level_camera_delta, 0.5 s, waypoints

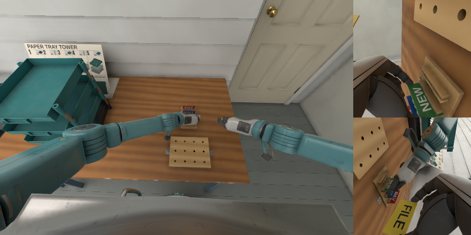R 225 514 325, 7 71 70, -98 -10 20, 44, tips 15 6 124, 15 88 125, 6 44 69. L 67 632 427, 2 70 71, -100 0 3, 45, tips 15 -6 124, 15 -87 125, 6 -44 72. Base. Camera 673, 0 83 56, 100 0 0

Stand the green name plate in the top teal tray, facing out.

R500500500500500500485t500504500i500496500m500500500 L500488500500500500485t500496500i500504500m500500497
